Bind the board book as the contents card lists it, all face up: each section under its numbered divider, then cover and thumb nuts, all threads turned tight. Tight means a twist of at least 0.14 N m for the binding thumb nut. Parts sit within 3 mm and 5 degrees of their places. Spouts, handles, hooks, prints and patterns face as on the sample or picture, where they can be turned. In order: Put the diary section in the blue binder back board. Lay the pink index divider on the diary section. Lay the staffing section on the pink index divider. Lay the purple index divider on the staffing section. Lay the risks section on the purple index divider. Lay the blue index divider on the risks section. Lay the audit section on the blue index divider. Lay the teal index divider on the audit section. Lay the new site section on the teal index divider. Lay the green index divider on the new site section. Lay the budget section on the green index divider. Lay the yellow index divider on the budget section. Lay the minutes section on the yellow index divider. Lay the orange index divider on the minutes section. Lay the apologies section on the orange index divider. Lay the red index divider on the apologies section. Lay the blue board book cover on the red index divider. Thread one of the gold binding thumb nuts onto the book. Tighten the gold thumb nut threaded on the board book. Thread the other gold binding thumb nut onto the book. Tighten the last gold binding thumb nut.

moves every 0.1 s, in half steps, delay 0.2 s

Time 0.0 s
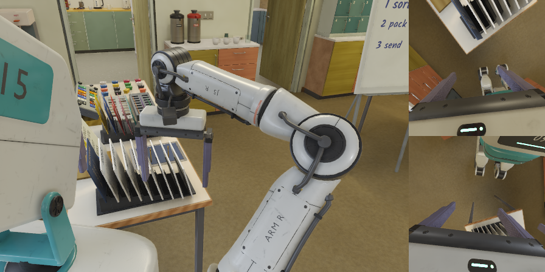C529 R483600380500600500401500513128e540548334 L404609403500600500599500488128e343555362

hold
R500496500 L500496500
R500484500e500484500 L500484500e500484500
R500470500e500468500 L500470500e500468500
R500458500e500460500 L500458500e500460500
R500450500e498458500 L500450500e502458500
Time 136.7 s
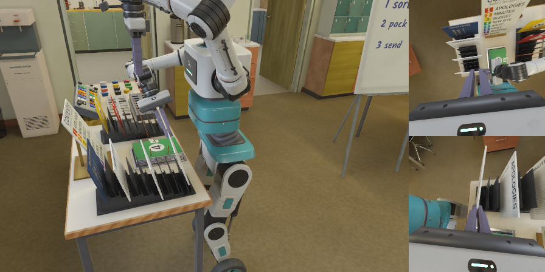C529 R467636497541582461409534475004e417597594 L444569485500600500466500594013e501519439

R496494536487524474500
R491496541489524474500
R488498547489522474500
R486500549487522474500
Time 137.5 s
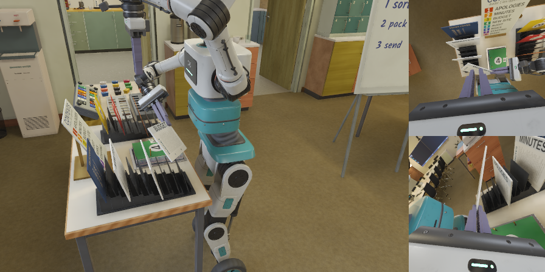C529 R463634515547552429424565496004e432611637 L444569485500600500466500594013e501519439

R482500548489524474500
R484498548489524474500
R486498551487522474500
R490500551487522474500
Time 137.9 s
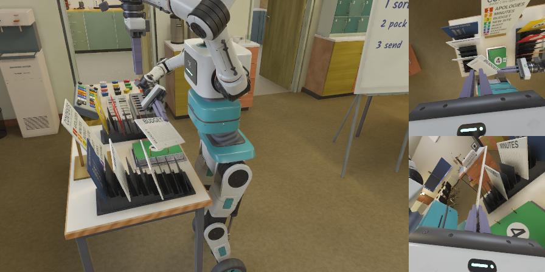C529 R459634524543537417436577501004e448608656 L444569485500600500466500594013e501519439

R492504549489524474500
R496510546489524474500
R499516544489524474500
R503526541489524473500
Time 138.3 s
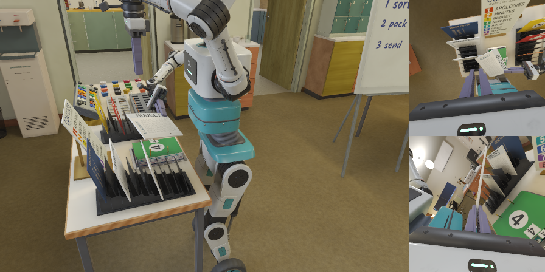C529 R456634537530519407455589504004e462600668 L444569485500600500466500594013e501519439

R510538535489524473500
R513552530491524475500
R517564526491524475500
R518568520493520475500
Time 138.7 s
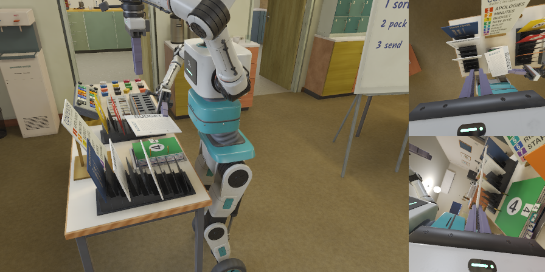C529 R457640546514507401476597503004e469594672 L444569485500600500466500594013e501519439

R517568512496516479500e529546491
R513556508498510486500
R508536503499506494500
R504522500
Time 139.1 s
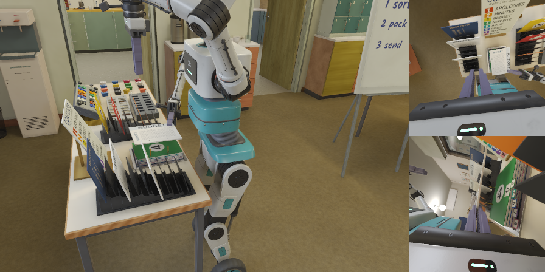C529 R460655551498500400494600500004e477603671 L444569485500600500466500594013e501519439

hold
hold
hold
hold
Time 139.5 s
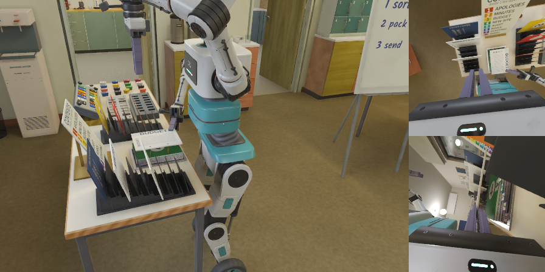C529 R461660551495500400497600500004e480607670 L444569485500600500466500594013e501519439

R498500500498500498500
R498502500
R500504500498500498500
R502506500
